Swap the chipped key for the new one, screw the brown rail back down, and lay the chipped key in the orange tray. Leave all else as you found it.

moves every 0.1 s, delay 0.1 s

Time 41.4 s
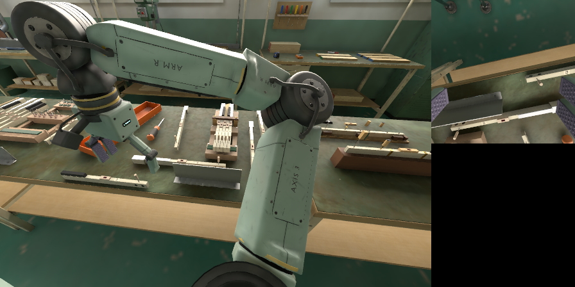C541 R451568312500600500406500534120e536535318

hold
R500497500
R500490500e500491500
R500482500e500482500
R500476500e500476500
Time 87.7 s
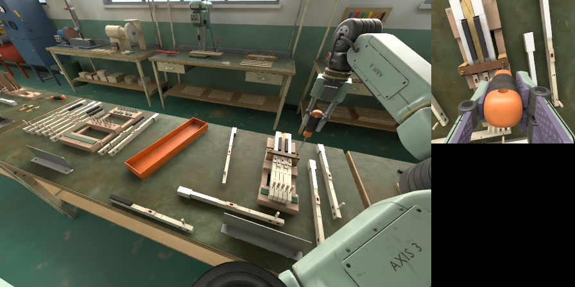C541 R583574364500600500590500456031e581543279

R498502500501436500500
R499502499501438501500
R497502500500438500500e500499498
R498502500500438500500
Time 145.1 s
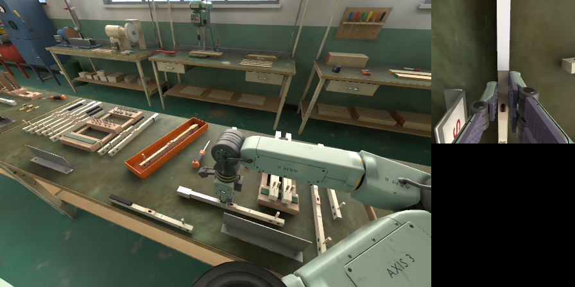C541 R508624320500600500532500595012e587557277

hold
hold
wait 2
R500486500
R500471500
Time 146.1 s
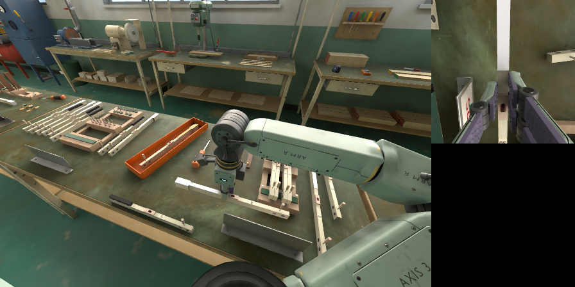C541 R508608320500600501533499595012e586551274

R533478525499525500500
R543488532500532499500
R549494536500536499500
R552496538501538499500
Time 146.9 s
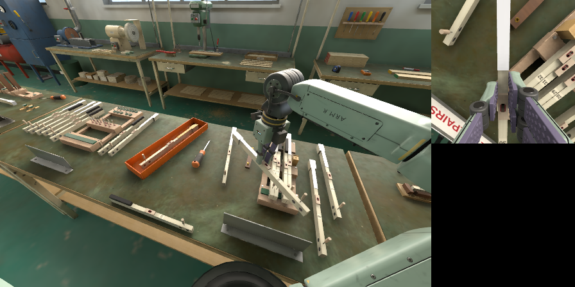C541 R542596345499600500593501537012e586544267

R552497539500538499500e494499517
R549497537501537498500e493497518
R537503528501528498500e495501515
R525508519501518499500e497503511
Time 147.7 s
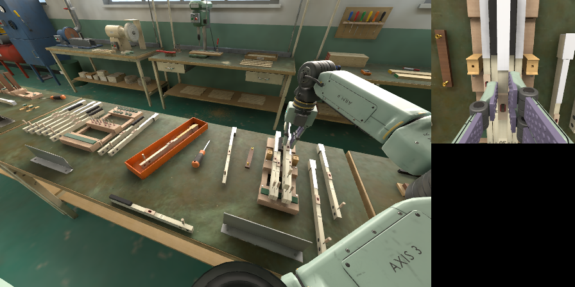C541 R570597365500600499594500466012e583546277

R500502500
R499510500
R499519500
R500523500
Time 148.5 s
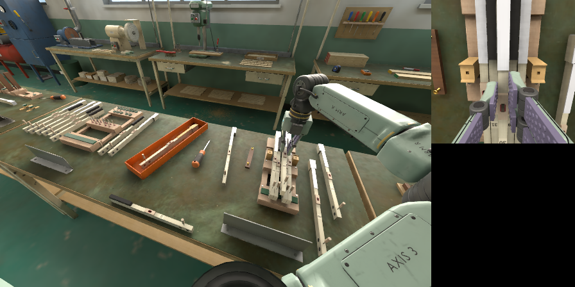C541 R570606365500600500594500467012e585550277

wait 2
R500501500
R499502499
R499505499
R500507500
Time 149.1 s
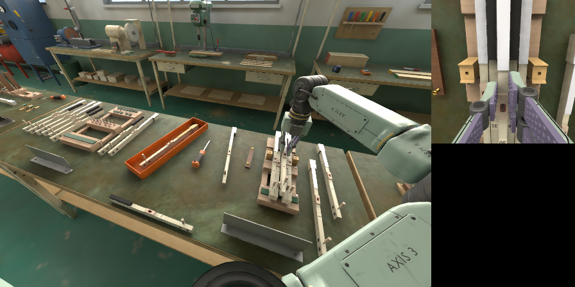C541 R569606365500600500594500467012e585551277

R500508500
R500509500
R500509500
R500510500
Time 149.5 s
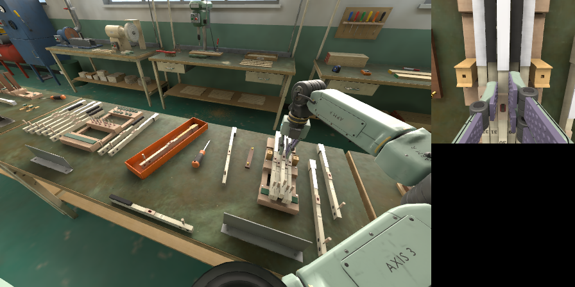C541 R569610365500600499594500467012e586552277

R500510500
R500510500
R500506500
hold
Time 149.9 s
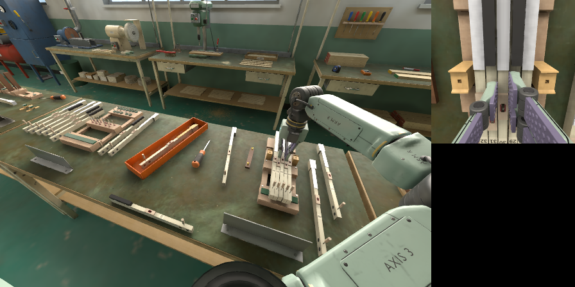C541 R569614365500600500594500467012e586554277

hold
R500501500501500500510
R500501500500500500504
hold
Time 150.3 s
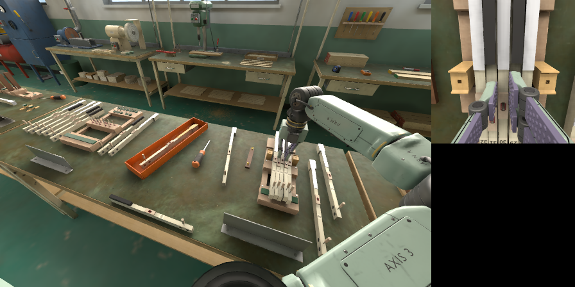C541 R569614365500600500594500467016e586554277

hold
hold
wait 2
R500489500
R498478501501500500516
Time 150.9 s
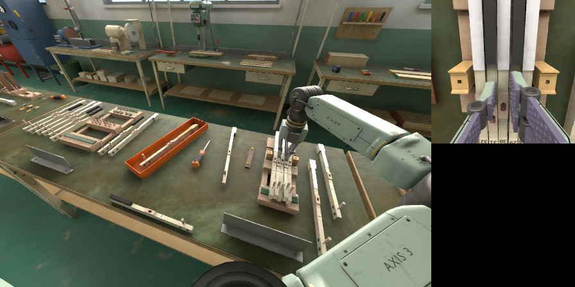C541 R569614365500600499594500467016e586554277

R488477511
R476484522500500500500
R466493531
R462498534
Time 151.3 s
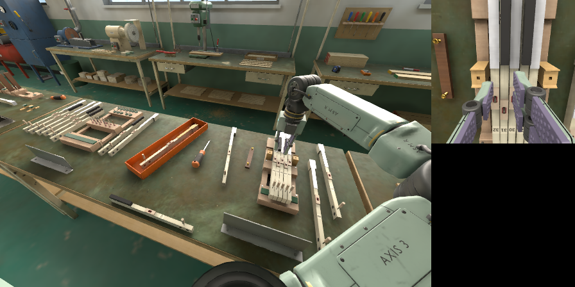C541 R565606370500600500594500467028e583551282

R461501534
R462503533
R471509526
R480516518
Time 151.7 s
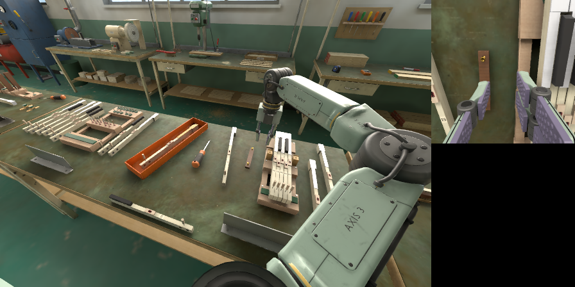C541 R549606384500600499594500467032e574551298

R491524509
R497527503
R500519500
hold
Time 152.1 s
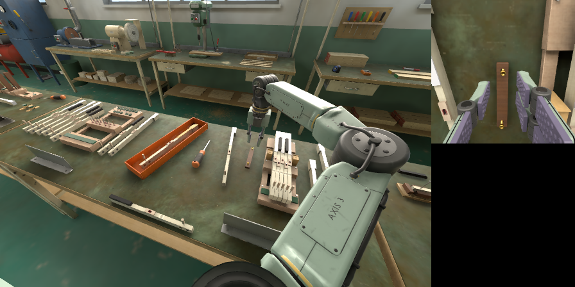C541 R544615389500600499594500467032e571555303

hold
hold
hold
R500517500500501500500
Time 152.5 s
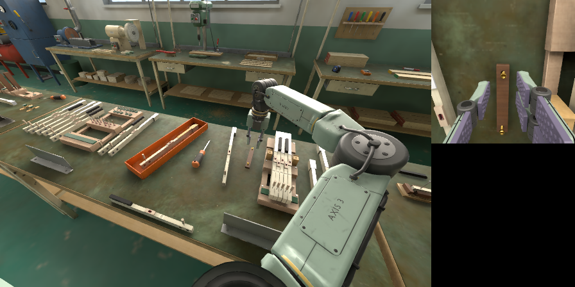C541 R544617389500600500594500467032e571556303

R499532500
R499531500
R499517500
R500507500
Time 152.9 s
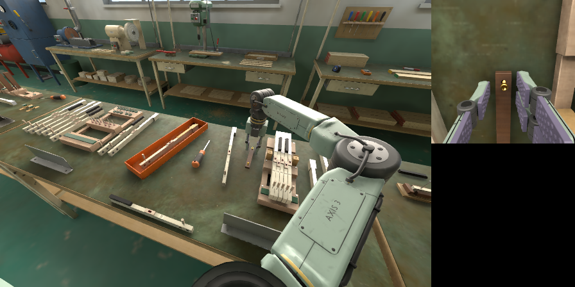C541 R543627389500600500594500466032e572560303

hold
hold
R500499500500500500477
hold
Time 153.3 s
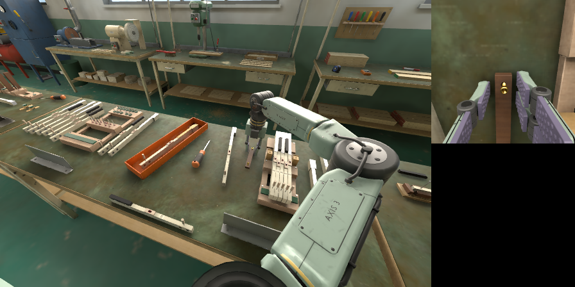C541 R543628389500600500594500466032e572561304

R500500500
hold
hold
hold
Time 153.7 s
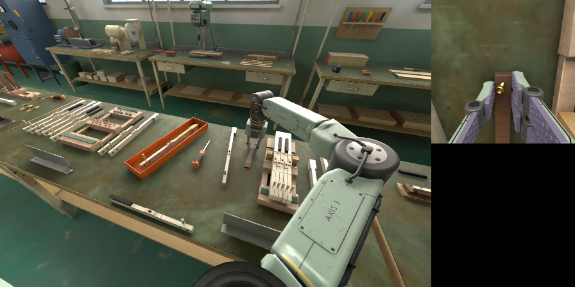C541 R543628389500600500594500466020e572561304

hold
hold
R500492500
R500482500
R501465500
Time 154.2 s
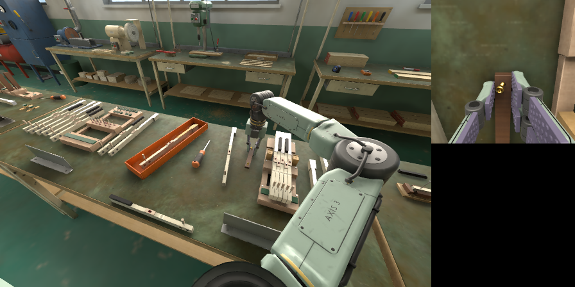C541 R543627389500600500594500466020e572561303

R502454498500502500500
R510455493500510500500
R520465487500521500500
R533478479500536500500
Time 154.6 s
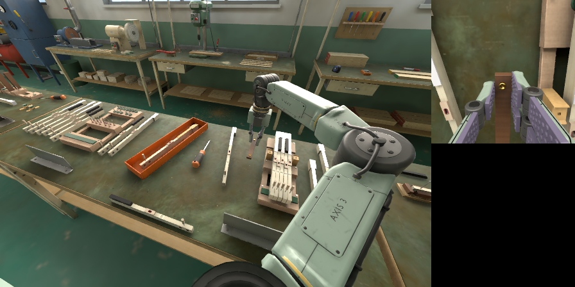C541 R545611388500600500592500461020e571553301

R541489473499548501500
R546495470499554501500e519491465
R549497469499556500500e521501465
R548497469500555500500e519501465
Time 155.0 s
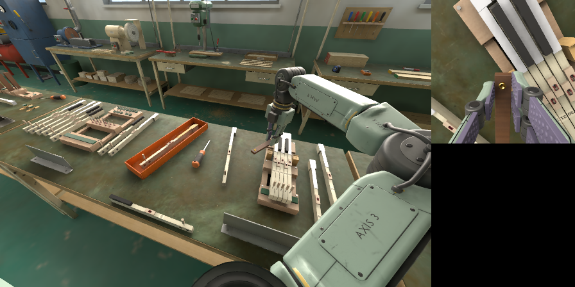C541 R561604377500600500550500413020e578547288

R547499470499555500500e514496466
R534505478499543500500e508496476
R520512487499529499500
R507511495500514499500
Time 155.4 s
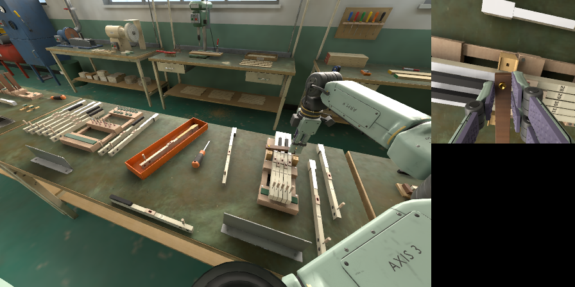C541 R579604365499600500479500402020e584547275

hold
R499500500500501500500
hold
R500500501
